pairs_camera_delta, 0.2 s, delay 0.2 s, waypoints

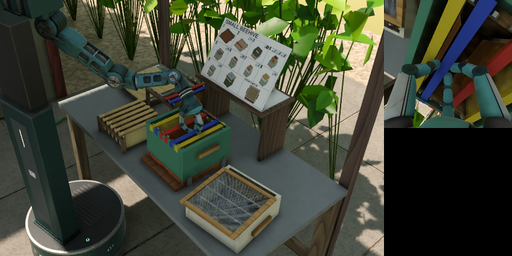R 10 9 1903, 14 88 46, -62 -28 73, 19, tips 0 -26 153, 12 7 149, -12 7 149. Base. Camera 1360, 1 -80 -61

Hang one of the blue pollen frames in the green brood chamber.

position x=+0 y=+0 z=-1 grip=+19 thumb thumb_x=+0 thumb_y=+1 thumb_z=-1 index index_x=+13 index_y=+7 index_z=+4 middle middle_x=-13 middle_y=+7 middle_z=+4 | base forward=+0 left=+0 turn_left=+0.0
